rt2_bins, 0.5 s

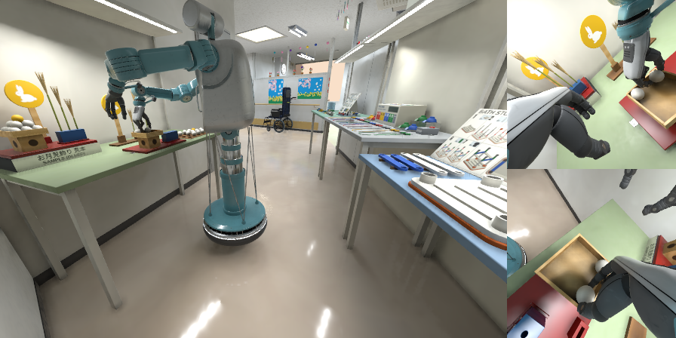R 525 -13 858, -14 -38 -91, 32 85 -41, 18, tips 15 24 124, 16 70 125, 6 45 63. L 535 187 952, 0 -1 -100, -94 35 0, 56, tips 15 -11 124, 21 -82 125, 4 -82 125. Base. Camera -155 1148 1036, 1 -93 -37, -100 -1 -1

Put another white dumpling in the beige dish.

0 128 128 128 128 128 128 214 127 122 130 127 135 130 128 128 128 128 128 128 128 128 128 105 128 128 128 128 128 128 128 128 128 128 128 128
